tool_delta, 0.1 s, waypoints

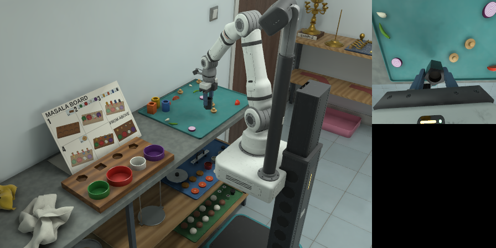R 124 933 1774, 1 100 0, 56 0 83, 44. Base. Camera 1043, 0 52 86, 100 -1 0

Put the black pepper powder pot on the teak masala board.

R517436498500500497490 B500500500
